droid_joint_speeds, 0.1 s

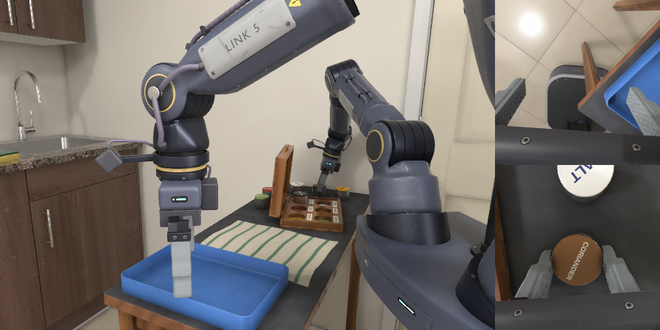R joints 87 44 -22 67 43 56 -104, 40 -759 42, 26 -9 -96, -32 -95 0, 51. L joints -21 43 -1 84 -21 62 31, 510 64 182, 0 0 -100, 0 -100 0, 110. Torso joints 522. Base. Camera 481 501 411, -12 -97 -21, -99 12 1

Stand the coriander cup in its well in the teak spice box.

[-0.08, -0.54, 0.08, 0.77, -0.20, -0.09, -0.63, 0.64, 0.00, 0.00, 0.00, 0.00, 0.00, 0.00, 0.00, 0.00, -0.001, 0.000, 0.000, 0.00]
